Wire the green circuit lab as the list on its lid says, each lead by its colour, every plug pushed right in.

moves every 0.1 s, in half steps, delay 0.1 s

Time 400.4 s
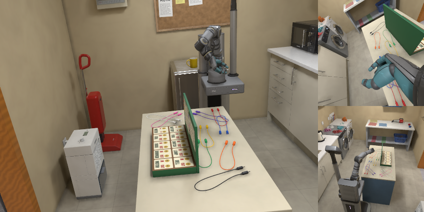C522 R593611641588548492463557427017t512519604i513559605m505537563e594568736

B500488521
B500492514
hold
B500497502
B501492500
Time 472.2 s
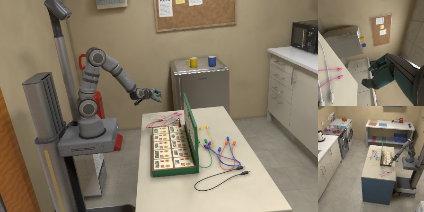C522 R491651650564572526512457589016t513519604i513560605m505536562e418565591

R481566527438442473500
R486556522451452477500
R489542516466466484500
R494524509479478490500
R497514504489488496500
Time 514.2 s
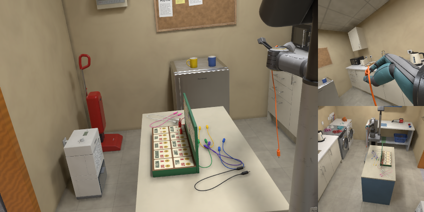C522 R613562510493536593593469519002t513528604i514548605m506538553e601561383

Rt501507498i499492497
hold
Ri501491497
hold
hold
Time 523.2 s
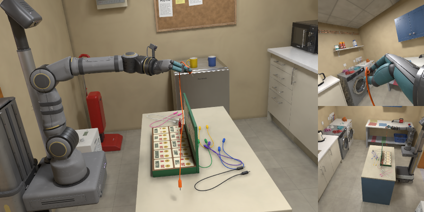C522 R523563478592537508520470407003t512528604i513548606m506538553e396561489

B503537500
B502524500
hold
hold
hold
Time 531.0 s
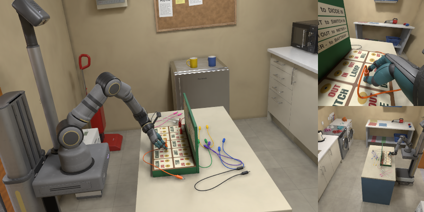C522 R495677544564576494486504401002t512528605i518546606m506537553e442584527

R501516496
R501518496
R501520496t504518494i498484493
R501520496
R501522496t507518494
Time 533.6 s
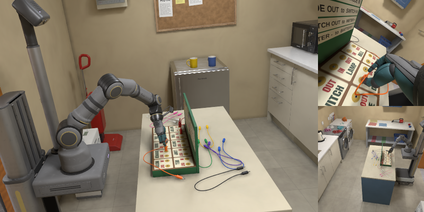C522 R496670545522597497485500401012t513522605i513556606m506537561e445584520

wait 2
Rm499500501
Rt500501500i503499500m499495503
Ri504499500m499498508
Ri504499500m499506513
Rm499507514
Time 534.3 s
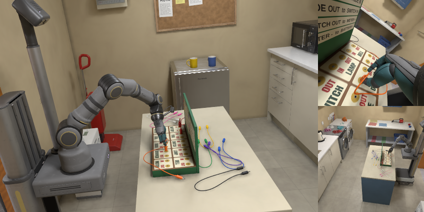C522 R496670545521598497485500401009t513523605i515556606m505533565e446585520

Rm500509514
Rm500511513
Rm500513512
Rm500513510
Rm499509508
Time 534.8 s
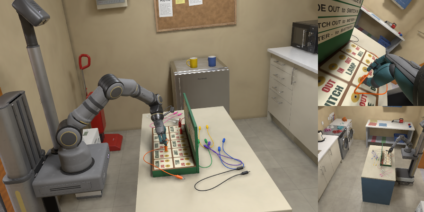C522 R496670545521598497485500401016t513523605i518555606m504548586e446585520

Rm500507507
Rm500505506
Rm500505506
Rm500505506
Rm500505505
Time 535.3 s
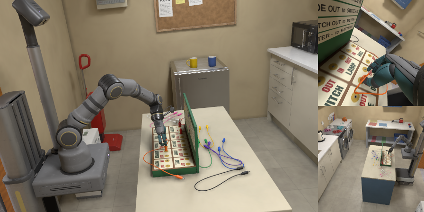C522 R496670545521598497485500401022t513523605i518555606m504559598e446585520

Rm500506505
Rt501506500i500495500m500491503
Rt501510500i500490500m499489503
Rm499488503
Rm500487500
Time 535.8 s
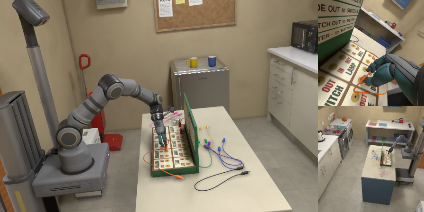C522 R496670545521598497485500401016t513527605i518552606m504558605e446585520

hold
hold
hold
hold
hold
hold
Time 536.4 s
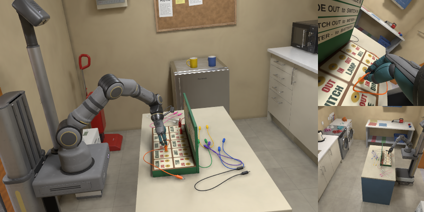C522 R496670545521598497485500401001t513532605i518546606m504545605e446585520

R500502500
R500506500
R500512500
R500514498
R500516498
R500516498i500499499
R500518498t499501499m500501501
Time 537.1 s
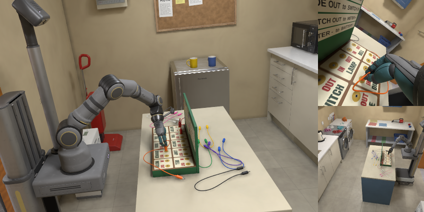C522 R496672545521598497485500401001t513532605i518546606m504545605e446586520

R502520498t499502499i500499498m499502502
R502524498t499504498m499504504
R502526498t499506498i500500499m498508506
R502530498t499507498i501501501m498513507
R502528498
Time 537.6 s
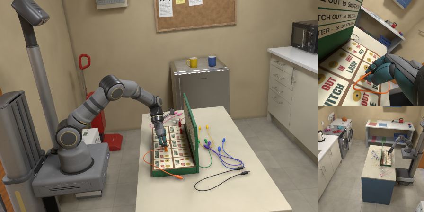C522 R495674545521598497485500401000t514532604i518546604m504540602e447587520

R500532498
R500536498
R502500498t498500500i499498500m500511507
Rt497500501i498498500m501514508
Rt495499501i497495499m503517508
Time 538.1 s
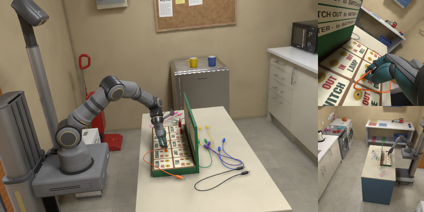C522 R495674545521598497485500401000t515534604i519548606m503541602e447587521

Rt495499501i497492498m504520507
Rt496499500i497488496m504522507
Rt499500500i499486496m502524507
Rt502503498m497491496
R500498500t504506497i501489497
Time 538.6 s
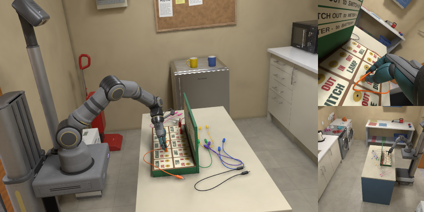C522 R496674545521598497485500401011t508530605i514546606m507562611e447587520

R500492500t505509495
R500490500t506511495i501489496m500494498
Rt506513495i501488496
Rt507514496
R502494498
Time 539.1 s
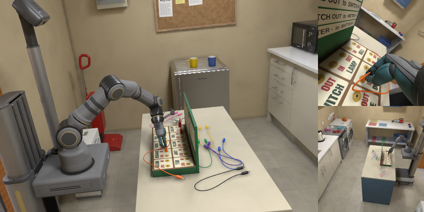C522 R495673545520598497485500401001t510532603i515545606m503546605e447586520

hold
hold
Rt502495500i500499500m500506500
Rt501480499i499511501m500513500
Rt502479499i502511502m500513500
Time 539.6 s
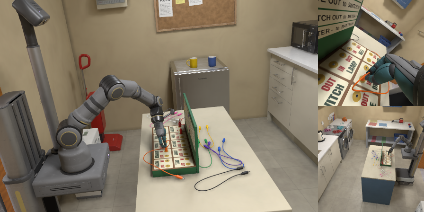C522 R496673545521598497485500401002t511532604i514546606m503547605e446586520

Rt501483498i505511502m500510500
Rt500493500i504511501
Rt500502501i502511501
Rt500504502i501511501
Rt500505501i501511500
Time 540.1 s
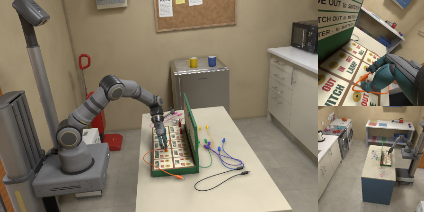C522 R496673545521598497485500401033t513512603i517555608m503560605e446586520

Ri501511499
Ri501508499
Ri500502499
Ri500496499
hold
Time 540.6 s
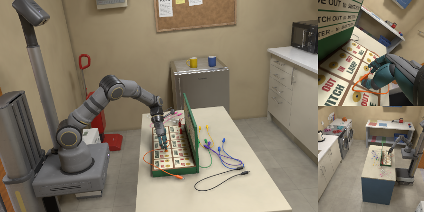C522 R496673545521598497485500401036t513517604i518570608m503561605e446586520

Ri500494498
Rt500501500i495510498m501486490
R500496498i495506498m502475463
R500494498i495500499m502478458
R500488498i498489499m501490468
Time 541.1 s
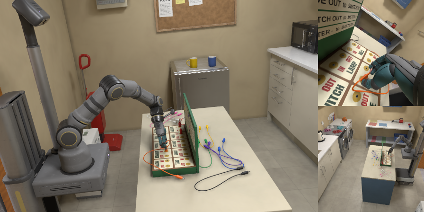C522 R496673545521598497485500401031t513518604i516568606m504553601e446586520

R500484498t500505499i499495500
R500470498501498496500t502520495i502483497
R501454496497492491500t500500501i500497500
R503440482489474492500t501507498i501489498m500500499
R508436463477452494500t499489502i499504501m500501500
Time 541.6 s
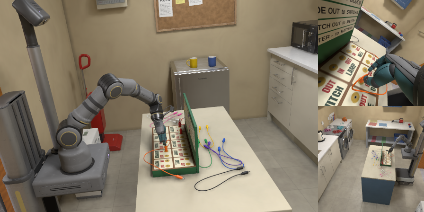C522 R496669545522597497486500401005t513529602i514556604m505536562e445584519

R514452444463436504500i499503501m500500501
R520474430451426514500t499492501m500500501
R521494426441424522500
R522504429437424526500t500499500
R519508434433426525500
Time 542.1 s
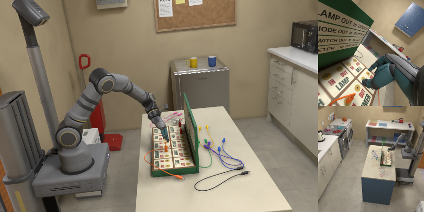C522 R498661535523596483525478406017t512519604i513559605m505537563e438577516

R516508440431428525500
R514510444432428527500
R513508447434428529500
R513508449438424532500
R512508453444422533500
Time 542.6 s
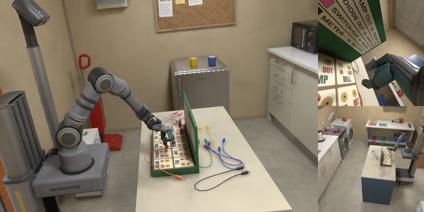C522 R501662522522585453570452446017t512519604i513560605m505537563e437576516

R510508455449420536500
R509506457455418537500
R507504459461416538500
R507504461467414539500
R504504464471416538500
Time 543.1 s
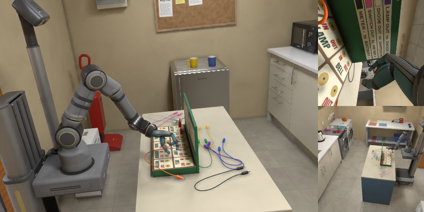C522 R504663513533573440593463507017t512519604i513560605m505537563e431570511

R502504466476422532500
R501504470483430528500
R501502472488438524500
R502502476490446521500
R502502478491452519500
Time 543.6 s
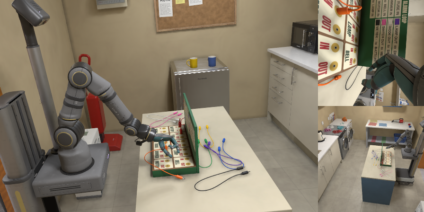C522 R505663507547572450581487557017t512519604i513560605m505537563e421565504

R503502480493458515500
R503502480496462513500
R503500482496464511500
R503500482498466510500
R503500484498466510500
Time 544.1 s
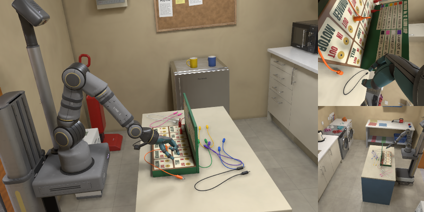C522 R506664504552575460564497576017t512519604i513560605m505537563e419565498

R503500484499468508500
R503502484499468508500e505508460
R503502482501468508500
R505502481501464508500
R506502479502460511500
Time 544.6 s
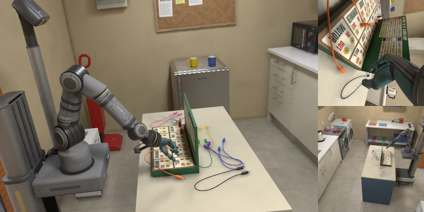C522 R507664501555578471545501589017t512519604i513560605m505537563e420566491

R506502475502454511500
R505502470504452511500
R503504470504456511500
R502504474505464509500
R501504482503476507500
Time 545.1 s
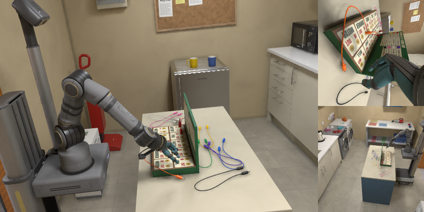C522 R508664498556582487520501598017t512519604i513560605m505537563e424570485

R500502488501484504500
hold
hold
hold
hold
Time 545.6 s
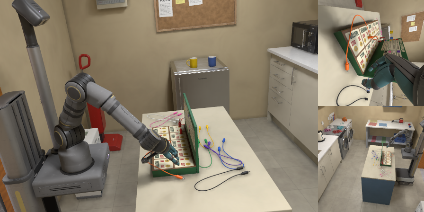C522 R508665495554584497506500600017t512519604i513560605m505537563e426572482

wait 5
R501500504504508499500t500505500i500495500
R501500506509516495500
R502502511519532495500i500495500
R502502513526546492500t500504500i500495500
R502504513534556494500t500503500i500495500
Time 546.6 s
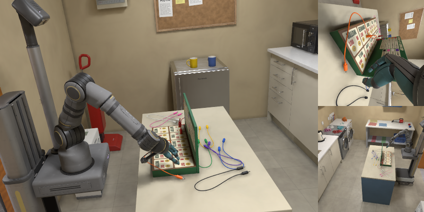C522 R508665496555583496513496599011t512523604i513555605m505537563e426571482

R502504511537562496500t500503500i500495500
R501504508538564501500t500503500i500494500
R501502508538566502500t500504500i501494500
R501502506538566504500t500504500i501494500
R503502507539568507500t500504500i501494499
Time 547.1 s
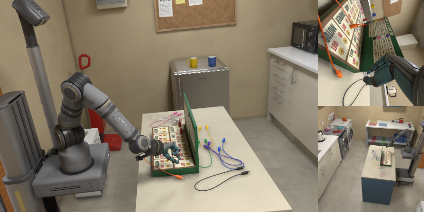C522 R508665498555583494549473583003t513527604i513548606m505537563e423571481

R503502505539568511500t500504500
R503500505538568513500t500504500
R503500505538568515500t500504500i500499500
R503500505536568516500t500504500
R503502505533568518500t500505500
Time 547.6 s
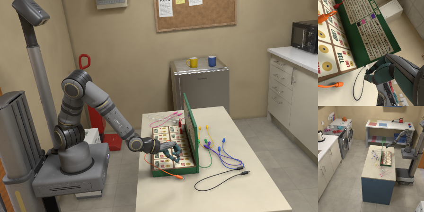C522 R509666499547588493580461545000t513532605i514543605m505537563e423569486

R505500505531566518500t501505498i501495498m500500499
R505500505529562519500t501508497i502491497m500500497
R506500503525556519500t501505498i501494498
R503500505521552518500m500500497
R503500505519548518500m500500497
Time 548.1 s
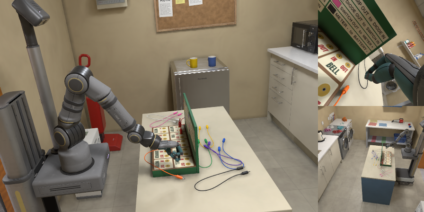C522 R509666500533594495594467499000t513534604i515543605m505537560e423567493

R503500505515544517500t500505499i500496499
R504500503513540518500t500504499i500498499m500500499
R504500503511538518500t500505498
R501500504511536518500i501497499
R503500505509538516500
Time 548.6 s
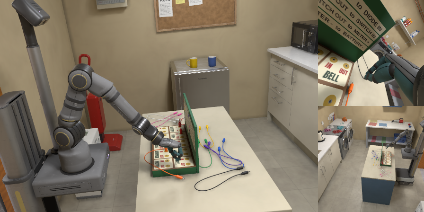C522 R509666501521598497593479469000t512534605i514543605m505537558e424567500

R503502507509538518500
R503502507509542520500
R503504509508544524500m500500499
R503502509506542521500
R501504508503534519500
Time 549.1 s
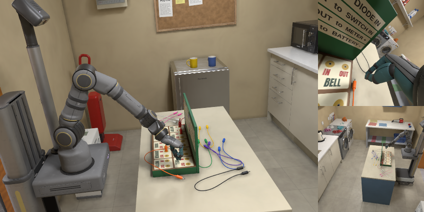C522 R510666502509600499583492444000t512534604i515543605m505537558e427568502

R501502506502522513500
R499502504501514506500
R500500500
hold
hold
